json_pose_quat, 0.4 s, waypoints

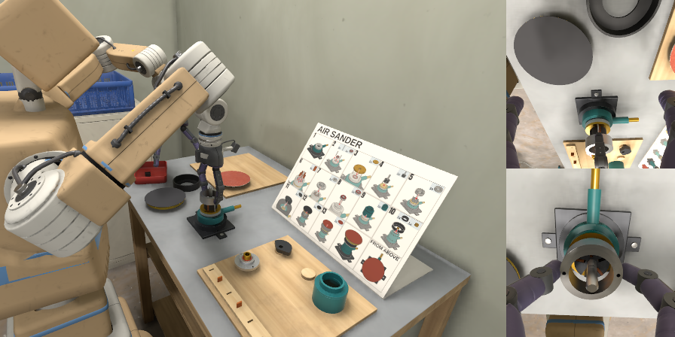R 391 -35 98, 0 0 -100, 0 -100 0, 51, tips 0 -34 146, 0 34 147. L 381 156 136, 0 -34 -94, 100 -1 0, 126, tips 0 75 146, 0 -74 147. Base. Camera 39 -721 524, 53 74 -41, 83 -56 5
{"right": {"position": [0.391, -0.035, 0.098], "rotation": [0.001, -1.000, 0.001, 0.002], "gripper": 0.051, "thumb": [0.000, -0.034, 0.146], "index": [0.000, 0.034, 0.147]}, "left": {"position": [0.381, 0.156, 0.136], "rotation": [0.124, 0.700, 0.693, -0.123], "gripper": 0.126, "thumb": [0.000, 0.075, 0.146], "index": [0.000, -0.074, 0.147]}, "base": [0.000, 0.000, 0.000]}

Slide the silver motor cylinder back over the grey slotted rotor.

{"right": {"position": [0.391, -0.035, 0.095], "rotation": [0.000, -1.000, 0.004, 0.003], "gripper": 0.037, "thumb": [0.000, -0.020, 0.143], "index": [0.000, 0.014, 0.142]}, "left": {"position": [0.381, 0.155, 0.136]}}
